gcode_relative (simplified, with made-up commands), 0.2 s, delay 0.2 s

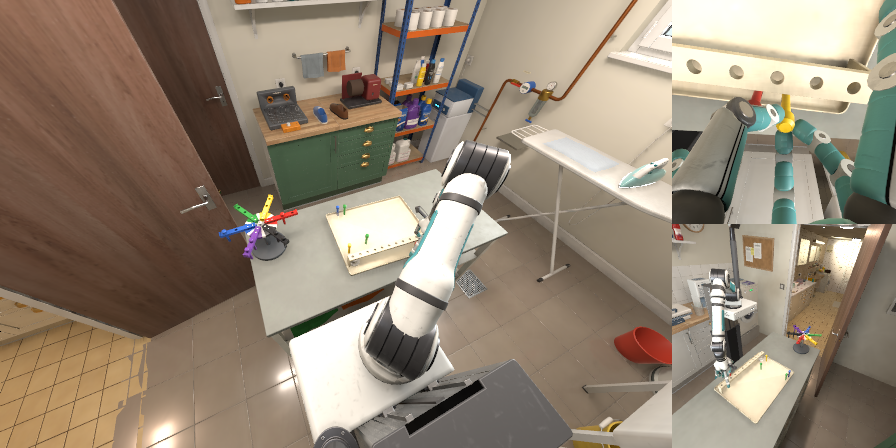R 394 -447 86, 0 0 -100, -77 -64 0, 13, tips 0 -13 146, 104 -34 137, 9 13 146, -9 12 146, -106 -34 135. Base. Camera 12 154 933, 58 -24 -78, -39 -92 0

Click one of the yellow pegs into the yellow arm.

G91 G1 X7.6 Y13.0 Z48.3 A0.0 B0.0 C0.5 S0.0
M100 (thumb) 0.0 2.0 -2.3
M100 (index) -2.0 0.8 1.7
M100 (middle) -2.1 -1.2 -2.1
M100 (ring) 1.6 -2.1 -2.3
M100 (little) 3.5 1.2 2.8
